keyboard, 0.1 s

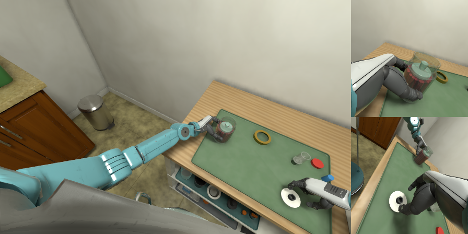R 443 576 92, 0 100 0, -58 0 81, 32, tips 15 14 125, 15 79 125, 6 43 74. L 214 580 367, 84 50 -21, -24 0 -97, 72, tips 15 -5 125, 21 -94 128, 4 -90 125. Base. Camera 641, 0 79 61, 100 0 0

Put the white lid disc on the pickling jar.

R> f8 x9 L> x15
